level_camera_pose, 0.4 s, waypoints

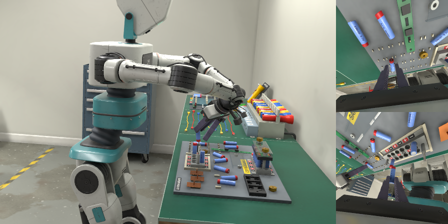R 153 399 1721, -42 67 61, -76 11 -64, 17. L 211 497 1965, -49 87 10, -19 0 -98, 24. Base. Camera 554, 1 19 98, 100 -5 0
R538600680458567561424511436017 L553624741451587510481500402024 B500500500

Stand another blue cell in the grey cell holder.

R537602682457561566416500445000
